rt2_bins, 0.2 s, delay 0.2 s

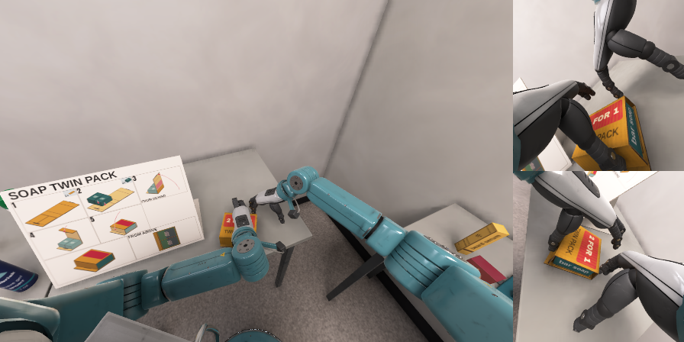R 489 64 44, -5 -6 -100, 19 98 -7, 96, tips 15 -12 123, 21 96 126, 4 107 125. L 436 140 52, 33 20 -92, -79 -47 -39, 96, tips 15 23 116, 21 -117 117, 4 -118 118. Base. Head 14 43. Camera 144 19 584, 71 17 -68, 23 -97 0

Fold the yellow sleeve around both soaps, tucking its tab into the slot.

0 128 129 126 127 132 128 0 128 128 128 128 128 128 128 128 128 128 128 129 128 128 128 0 128 129 129 128 128 128 128 128 128 128 128 128 128 128
